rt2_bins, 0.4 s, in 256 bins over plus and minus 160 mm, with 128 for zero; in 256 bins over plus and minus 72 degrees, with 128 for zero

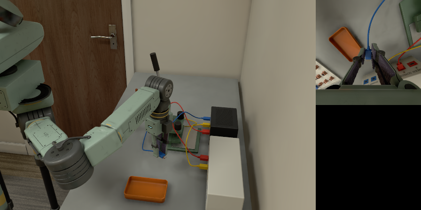R 632 55 118, 0 -1 -100, 53 85 -1, 16. Base. Camera 780 -786 815, -15 84 -51, 98 17 -1

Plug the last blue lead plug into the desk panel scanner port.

0 190 78 114 127 128 173 255 128 128 128
